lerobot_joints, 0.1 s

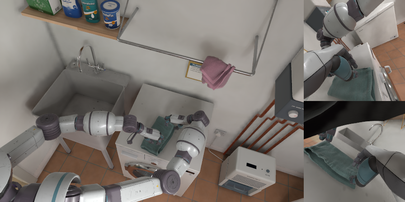R joints 42 57 -8 53 103 -93 -92, 613 -671 921, 9 22 -97, 37 90 23, 39, tips 21 29 153, 30 88 155, 6 88 154. L joints 81 -17 -90 70 70 -41 -6, 474 -556 956, 2 -18 -98, 3 98 -18, 10, tips 21 -43 154, 30 -73 155, 6 -74 154. Torso joints 537. Camera -98 -508 2265, 56 -1 -83, 3 -100 4
{"right_j1.pos": 42.2, "right_j2.pos": 56.8, "right_j3.pos": -8.1, "right_j4.pos": 52.9, "right_j5.pos": 103.2, "right_j6.pos": -92.9, "right_j7.pos": -92.5, "right_grip.pos": 32, "right_thumb_x.pos": 21.1, "right_thumb_y.pos": 28.8, "right_thumb_z.pos": 152.8, "right_index_x.pos": 29.9, "right_index_y.pos": 87.6, "right_index_z.pos": 154.6, "right_middle_x.pos": 5.8, "right_middle_y.pos": 87.8, "right_middle_z.pos": 154.2, "left_j1.pos": 80.9, "left_j2.pos": -17.0, "left_j3.pos": -90.0, "left_j4.pos": 70.3, "left_j5.pos": 69.7, "left_j6.pos": -41.5, "left_j7.pos": -5.7, "left_grip.pos": 9, "left_thumb_x.pos": 21.4, "left_thumb_y.pos": -42.7, "left_thumb_z.pos": 153.6, "left_index_x.pos": 29.8, "left_index_y.pos": -73.1, "left_index_z.pos": 154.8, "left_middle_x.pos": 5.7, "left_middle_y.pos": -73.8, "left_middle_z.pos": 154.3, "t1.pos": 537.1}

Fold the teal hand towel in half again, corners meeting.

{"right_j1.pos": 42.0, "right_j2.pos": 56.4, "right_j3.pos": -9.3, "right_j4.pos": 49.3, "right_j5.pos": 103.5, "right_j6.pos": -91.9, "right_j7.pos": -95.5, "right_grip.pos": 33, "right_thumb_x.pos": 21.2, "right_thumb_y.pos": 28.5, "right_thumb_z.pos": 152.8, "right_index_x.pos": 29.8, "right_index_y.pos": 87.6, "right_index_z.pos": 154.5, "right_middle_x.pos": 5.8, "right_middle_y.pos": 87.8, "right_middle_z.pos": 154.2, "left_j1.pos": 80.7, "left_j2.pos": -17.1, "left_j3.pos": -90.1, "left_j4.pos": 70.0, "left_j5.pos": 69.8, "left_j6.pos": -41.4, "left_j7.pos": -5.9, "left_grip.pos": 9, "left_thumb_x.pos": 20.7, "left_thumb_y.pos": -42.6, "left_thumb_z.pos": 152.9, "left_index_x.pos": 29.8, "left_index_y.pos": -73.7, "left_index_z.pos": 154.4, "left_middle_x.pos": 5.7, "left_middle_y.pos": -73.9, "left_middle_z.pos": 154.2, "t1.pos": 538.3}
